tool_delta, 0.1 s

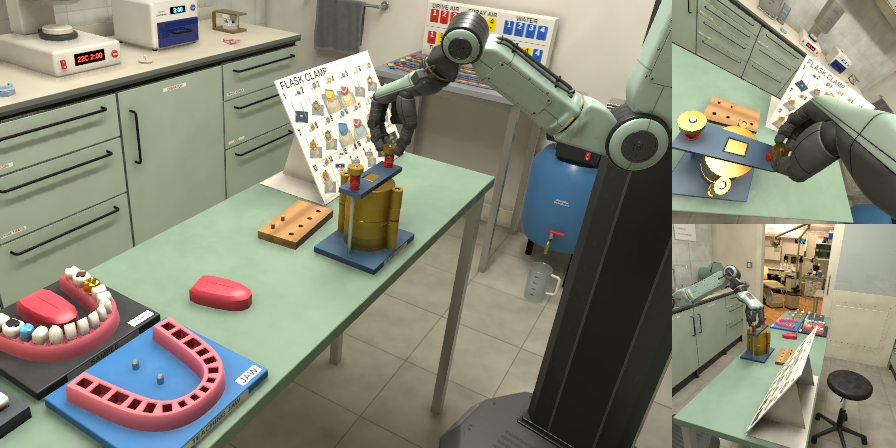R 136 434 1140, 0 100 0, -67 0 74, 20, tips 19 35 148, 31 75 150, 8 73 149, -13 49 75. Base. Camera 1489, 3 48 88, 100 -6 0

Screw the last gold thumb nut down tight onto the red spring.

R500500500500500515485t503528490i498486495m500489495r500500497 B500500500
